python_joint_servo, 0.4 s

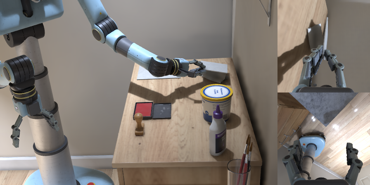R joints 29 0 84 0 -114 0, 513 -240 146, -2 0 -100, 0 -100 0, 104. L joints 14 11 63 117 72 8, 471 553 72, 16 93 -33, 6 32 95, 4. Torso joints 582. Camera 1514 -591 807, -70 53 -47, 64 76 -9
right.servo_j([0.508, -0.002, 1.473, -0.005, -1.992, -0.001])
right.gripper.move(0.104)
left.servo_j([0.248, 0.191, 1.102, 2.042, 1.255, 0.131])
left.gripper.move(0.004)
torso.move(0.582)

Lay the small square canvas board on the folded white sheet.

right.servo_j([0.509, -0.002, 1.472, -0.005, -1.992, -0.001])
left.servo_j([0.323, 0.193, 0.863, 1.998, 1.169, 0.283])
left.gripper.move(0.000)
